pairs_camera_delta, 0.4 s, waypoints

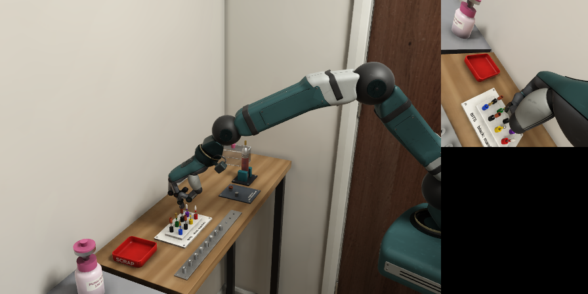R -97 151 1123, 0 92 39, -100 -3 9, 0, tips 29 51 85, 16 52 126, 6 44 81. Camera 661, 0 -92 -39

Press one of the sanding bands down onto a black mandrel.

position x=+0 y=+4 z=+1 rotation rx=+0.1 ry=+0.1 rz=+0.0 thumb thumb_x=-6 thumb_y=-6 thumb_z=-4 index index_x=+1 index_y=-3 index_z=-1 middle middle_x=+0 middle_y=+0 middle_z=-6
